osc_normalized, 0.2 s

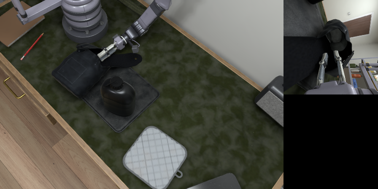R 216 -57 52, -4 -98 -21, 0 -21 98, 18. Camera 785 -358 945, -33 31 -89, 64 77 3

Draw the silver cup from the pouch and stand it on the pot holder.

[0.009, -0.132, -0.045, -0.024, 0.002, -0.074, 0.60]
